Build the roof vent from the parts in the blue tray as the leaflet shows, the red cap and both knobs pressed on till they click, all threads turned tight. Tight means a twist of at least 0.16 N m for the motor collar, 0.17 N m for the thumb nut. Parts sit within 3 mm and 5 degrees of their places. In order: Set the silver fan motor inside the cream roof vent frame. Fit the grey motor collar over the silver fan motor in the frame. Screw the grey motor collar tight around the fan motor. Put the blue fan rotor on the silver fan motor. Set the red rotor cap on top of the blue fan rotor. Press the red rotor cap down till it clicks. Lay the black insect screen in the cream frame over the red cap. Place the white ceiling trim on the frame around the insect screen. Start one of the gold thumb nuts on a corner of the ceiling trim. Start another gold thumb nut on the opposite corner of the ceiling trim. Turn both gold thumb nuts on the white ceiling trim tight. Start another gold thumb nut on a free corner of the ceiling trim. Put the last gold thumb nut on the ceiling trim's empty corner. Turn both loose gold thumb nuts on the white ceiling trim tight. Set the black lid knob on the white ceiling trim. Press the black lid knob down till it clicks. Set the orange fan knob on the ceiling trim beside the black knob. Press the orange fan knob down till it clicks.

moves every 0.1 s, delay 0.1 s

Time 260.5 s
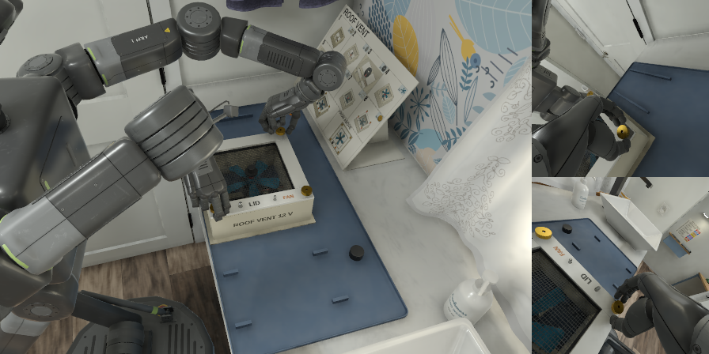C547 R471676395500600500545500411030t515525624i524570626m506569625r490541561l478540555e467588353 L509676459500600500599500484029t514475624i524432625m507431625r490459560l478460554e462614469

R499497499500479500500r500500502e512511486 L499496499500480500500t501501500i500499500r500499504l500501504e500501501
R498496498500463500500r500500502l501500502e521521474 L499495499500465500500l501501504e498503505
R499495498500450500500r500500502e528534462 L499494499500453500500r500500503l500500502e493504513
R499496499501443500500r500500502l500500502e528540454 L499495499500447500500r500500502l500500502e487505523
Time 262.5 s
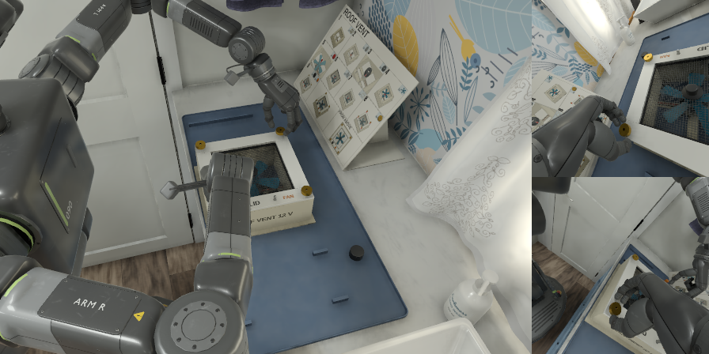C547 R472675394500600500459500591030t515525624i523569626m506569625r490540566l479539560e480621297 L509675459500600500408500540030t515476624i524431625m507431625r490460566l478461560e421604504

R499500500500462499500 L499499499499464500500e501511503
R499503500500460499500 L499500499500462500500e508515500
R500502500500459500500 L500498499500458500500e515512496
R500503499500461500500 L500500499500453500500
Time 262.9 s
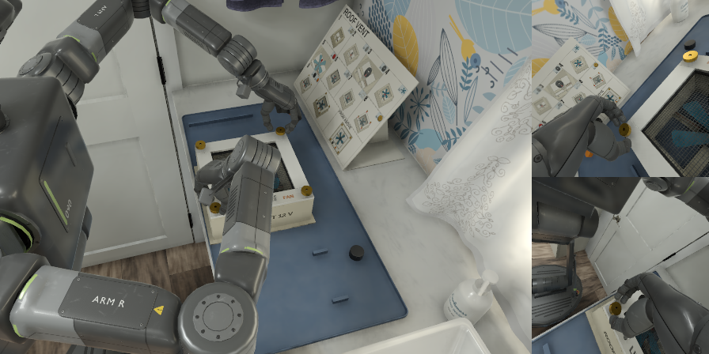C547 R472675395500600500417500556030t515525624i523569626m506569625r490540566l479539560e483628308 L509675459499600500401499488030t515476624i524431625m507431625r490460566l478461560e423609504

R499502498500466500500 L501501498500451499500
R499501498500480500500 L500503498501455499500
L500502498501464500500
L499501498500480501500
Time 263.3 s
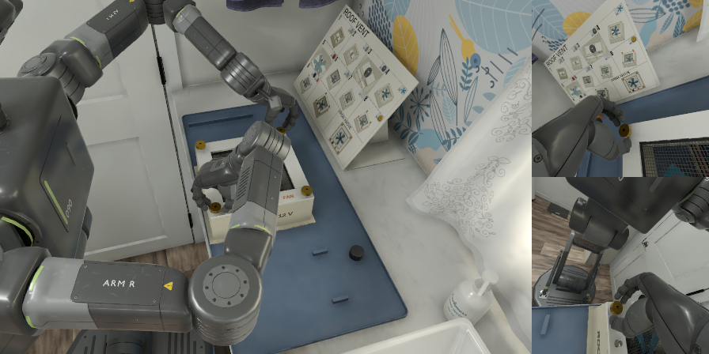C547 R472676395499600500404499528030t515525624i523569626m506569625r490540566l479539560e483629316 L509676459501600500426500433030t515476624i524431625m507431625r490460566l478461560e436608497

L499499499500493500500
L498499500500499500500
hold
hold
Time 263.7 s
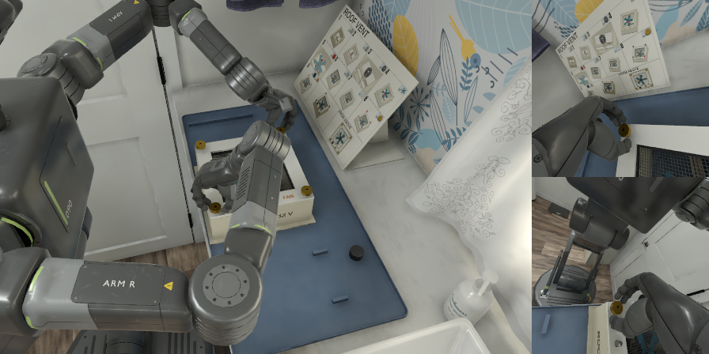C547 R472676395500600500404500528030t515525624i523569626m506569625r490540566l479539560e483629316 L509676459501600500431500428030t515476624i524431625m507431625r490460566l478461560e437608496

hold
R500500498 L500499498
R500500498 L500499497
hold
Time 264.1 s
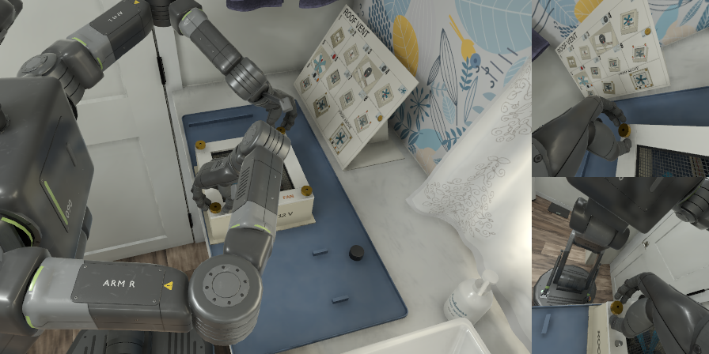C547 R472676395500600500404500528030t515525624i523569626m506569625r490540566l479539560e483629316 L509676459500600500430500428030t515476624i524431625m507431625r490460566l478461560e437608495

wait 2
Rt500504500i500494500m500496500 Lt500496500i500503500m500504500
R498499498t500505500i500493500m500495500 L500499499t500495500i500504500m500505500
Ri500493499m500495500 Li500504500m500505500
Rt500504500i500498499m500495500 Lt500496500i500504500m500505500
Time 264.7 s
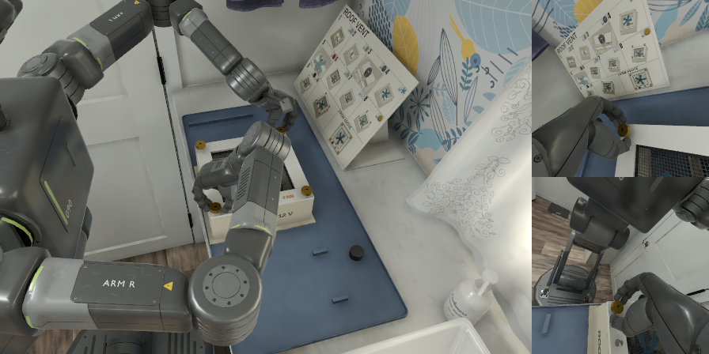C547 R472676395500600500404500528021t515529624i523564626m506565626r490540566l479539560e483629316 L509676459500600500431500428023t515472624i524434625m507435625r490460566l478461560e437608495

Rt500500499i500498500m500499500 Lt500496500i500504500
Rt500504499i500496499m500498499l500500499 Lt500499499i500499500m500501499
Rt501509498i499493499m500496498r500500497l500500497 Lt501494498i500501499m499503498r500500499l500500499
Ri499494498l501500497 Lt501489497i499504499m499505498r500500497l501500497
Rt501509498i499493498m500495498r500500497 Lt501488497i499505499m499506498
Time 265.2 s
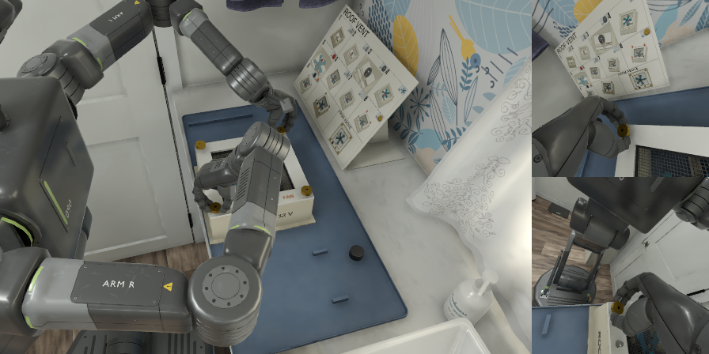C547 R472677394500600500404500528018t515530624i524562626m506563625r490540564l479539558e483629316 L509677459500600500430500428019t515471624i524436625m506437625r490460565l478461559e437608495

Rt501509498r500500497l501501497 Lt501488497i499505499m500506498r500500497l501499497
Lt501487497i499506499m500507498r500500497
Rr500500497l500500498 Li499506498l500500498
R499499499500504499500r500501497l500500498 L499498499500504500500t502487496r500500497l500500498e497496501
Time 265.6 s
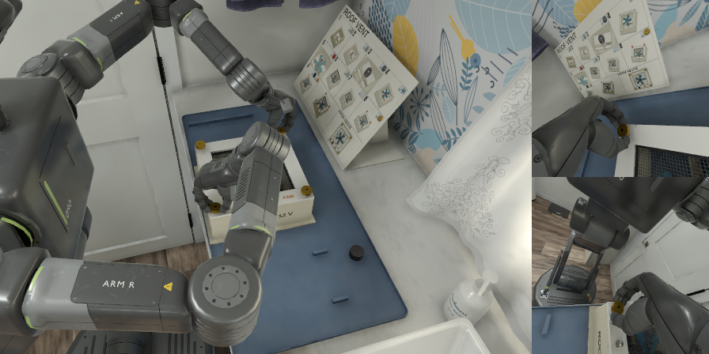C547 R472677395500600500404500528017t515530624i524562626m506563625r490540561l479540555e483629316 L509676459500600500430500428017t514470624i523437625m506438625r490460561l479460555e437608495

R499499499500516499500 L499499499500517500500t502486496m500507497l500500498
R499499498500531500500 L499499499500532500500r500499497l500499498
R499499498501544500500t501510497r500501498l500501499 L499498499500545500500l500499498
R499500498501549500500t502511497i499493498m500494498e493491459 L499498499500551500500e466506520
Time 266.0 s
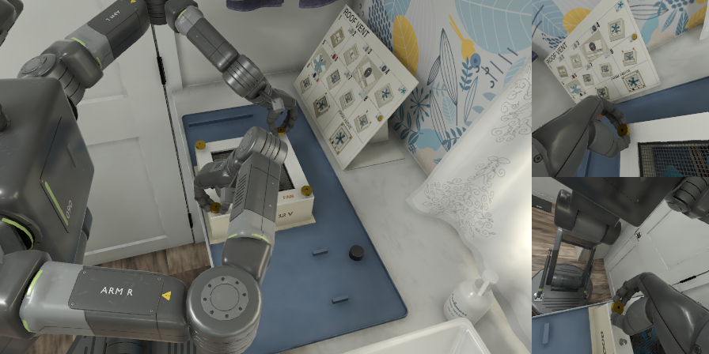C547 R472677394500600499416501555017t515530624i524562626m506563625r490541558l479540553e482630306 L509677459500600500412500452017t516470624i523437625m506439625r490459558l479460553e429609501

R499499498501546500500t502513497i498492498l500501499 L499498499500548499500m500506498r499499499l500499499e474500513
R499499499501541500500t503513496m500493497r499501499l500501499e494478476 L498499499500542499500
R499499499501537500500i498491497 L498499499500539499500
R499499499500536500500t502511497i499492498m500494498r499501499e496475488 L499499499500537500500t499487496r500499499
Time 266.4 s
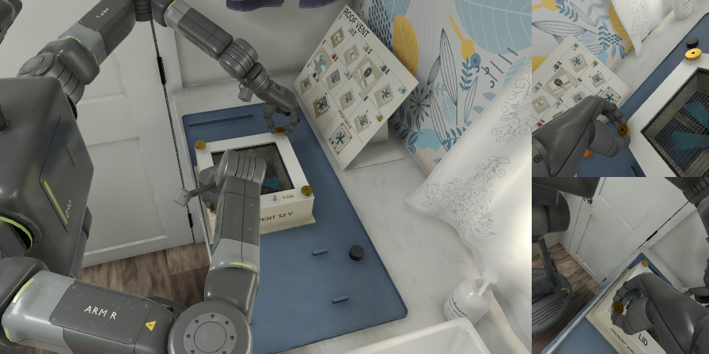C547 R472677394500600500464500593016t515531624i524562626m506562625r490542556l478541551e480622295 L509677459500600500401500515017t516469624i523436625m506438626r490458557l478459551e421610505

R499499499500535500500t501509498i499493498m500496499e497474494 L499499499500536500500e500513502
R499500498500535500500t502510497m500495498 L499499499500536499500e503522502
R499500498500536500500t502509498 L499498499500538499500
R499500498500538500500t502510497 L499498499500540500500
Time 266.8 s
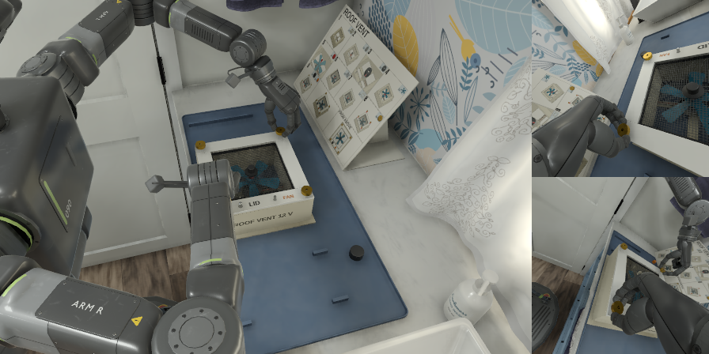C547 R471677394500600500513500599017t515531624i525562626m506563625r489543556l478542551e479614294 L509677459500600500421500561017t516469624i523436625m506438626r490458556l478459551e422616505

R499500498500541500500t502512496i498492497m500494497e506504517 L499499498500543500500e522519490
R499500499500547500500t503513496i498491497m500493497 L499499498500548500500
R499499499500551500500e509505541 L499499499500552499500
R499499499500553500500 L499499499500555499500
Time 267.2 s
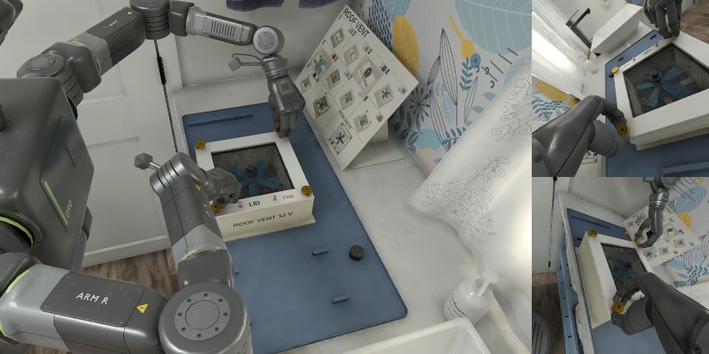C547 R471677394500600500567500575016t515531624i524562626m506563625r489543556l478542551e482616304 L510677459500600500472500596017t515469624i523436625m507438626r490458556l478459551e434623499

R499499499500555499500e507503558 L499499499501557499500e547502464
R498499499500555499500e503502559 L499499499501557500500
R498499500499555500500 L499499499501557500500
R499499500499555500500e493481554 L499499499501557500500
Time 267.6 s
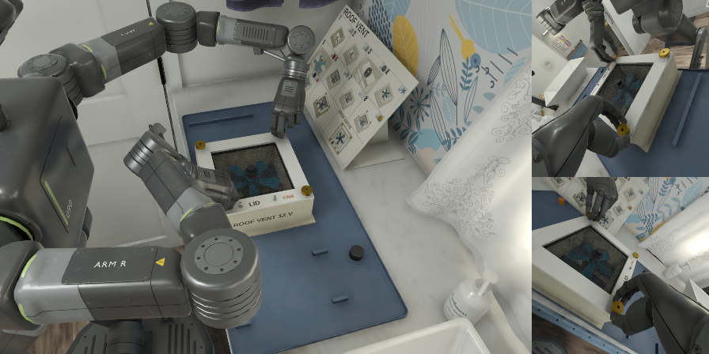C547 R471677394500600501600500508016t516531624i524562626m507562625r489543556l478542551e483618326 L510677459501600499549501587017t515469624i523436625m507438626r490458556l478459551e452623484

R499499499500554500500 L499499499501556500500e528494460
R499499499500553499500 L498498499502555500500e524482464
R499499500500548500500e494505527 L499498499502549500500e514477473
R499499499500533500500 L499498499501534500500
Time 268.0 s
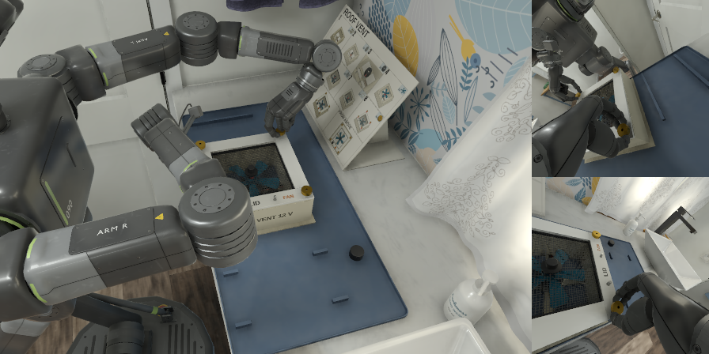C547 R471677395500600500578500438016t516531624i524561626m507562625r489543556l478542551e480615341 L510677459500600499596500528017t515469624i523436625m507438626r490458556l478459551e461618470

R498499499500517500500e498495509 L499498499500518500500e503491493
R498499500500508500500t502512497i498493498m500496499 L499498500500509499500
R499499499500506500500t501509498m500497499 L499498499501506499500
R499499499500506500500t501510498m500496499 L499499499501506500500t499488496r500499500
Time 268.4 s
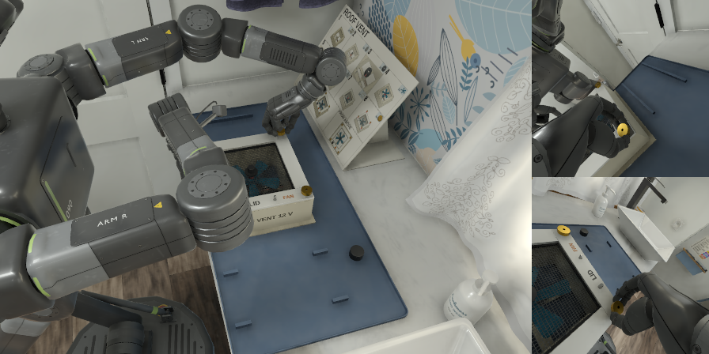C547 R471677395501600500560499420017t516531624i524562626m507562625r489543556l478542551e479614344 L510677459500600499600500503017t515469624i523436625m507438626r490458556l478459551e462615469

R499499499500506501500t501509498e499498502 L499499499500507500500
R499499499500506500500 L499498499500507500500
R498499499500506500500e498495504 L499498499500506500500
R493500502499503501500e490467512 L499498499500506500500
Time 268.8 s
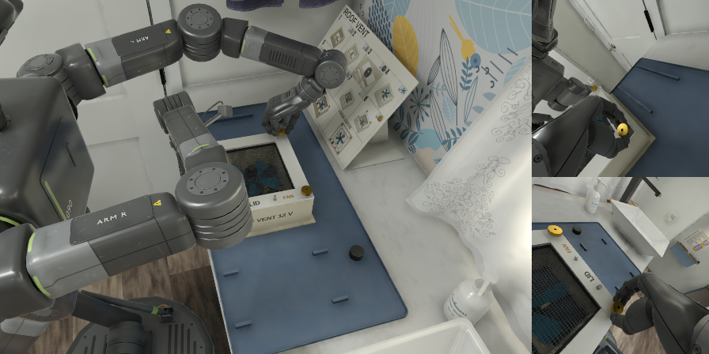C547 R471677395500600499553499415017t516530624i524562626m507563625r489543556l478542551e479613345 L510677459500600499600500493017t514469624i523437625m507438626r490457556l478459551e462615468

R492501502499503502500e472428525 L499498499501507499500
R498500499501507500500t501510497i498490497m499495498e456412530 L499498500500507499500
R501499498502507499500i498488496m499493497e464442521 L498498500t500489497m499508496
R501498498t499511496i497487496
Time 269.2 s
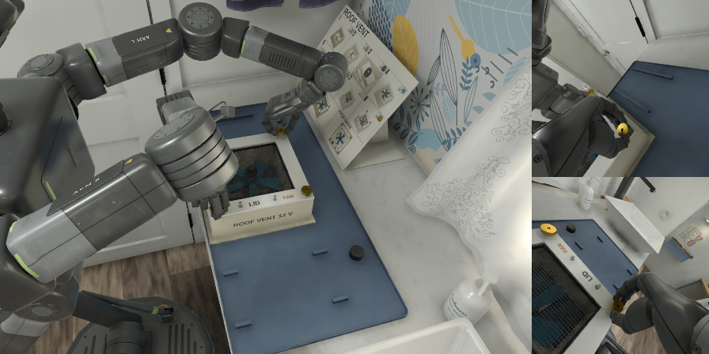C547 R471677395501600499546499411016t517532624i524563626m506563625r489543556l478542551e466586354 L510677459500600499599500484017t514469624i523437625m506438626r490457556l478459551e462614468

Rt500512496i498489496 L500499499501500500500
R500499498
Ri498490497 L500498498
hold
